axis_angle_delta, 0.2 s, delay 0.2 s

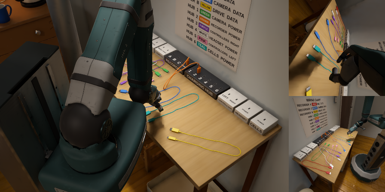R 109 423 86, 44 24 -87, -48 88 1, 11, tips 18 29 106, 17 66 108, 6 44 74. Base. Camera 346 -355 897, -27 68 -68, 95 32 -5

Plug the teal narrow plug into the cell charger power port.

position: 0.1 -0.1 0.0; rotation: 0.38 0.90 0.24 0.1; gripper: 1.1; thumb: 0.0 0.0 0.0; index: 0.0 0.0 0.0; middle: 0.0 0.0 0.0
base: 0.0 0.0 1.8
